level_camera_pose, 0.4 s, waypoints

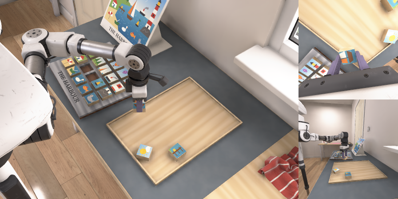R -14 894 735, 1 100 0, 5 -1 -100, 44. Base. Camera 982, 2 76 64, 100 -3 0
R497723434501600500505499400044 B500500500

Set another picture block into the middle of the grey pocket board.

R474723456501600500457500410034
